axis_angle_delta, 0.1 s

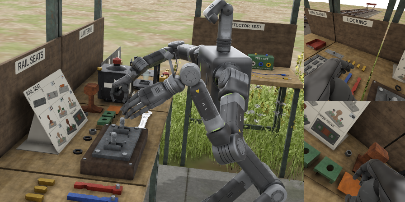R 436 -356 95, 1 2 -100, 97 -25 0, 25, tips 15 19 124, 15 74 126, 6 43 74, -10 40 66, -21 39 60. L 417 402 321, 32 -56 -77, -87 -50 0, 96, tips 15 12 123, 21 -106 124, 4 -106 125, -13 -107 122, -28 -104 102. Base. Camera 574 1760 794, -14 -94 -31, -99 13 6

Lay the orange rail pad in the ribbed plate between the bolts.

right position: -0.1 -1.3 -0.4; rotation: -0.99 -0.07 0.13 0.9; thumb: 0.0 0.0 0.1; index: -0.1 0.0 0.0; middle: 0.0 0.0 0.0; ring: 0.0 0.0 0.0; little: 0.1 0.0 0.0
left position: 0.0 0.0 0.0
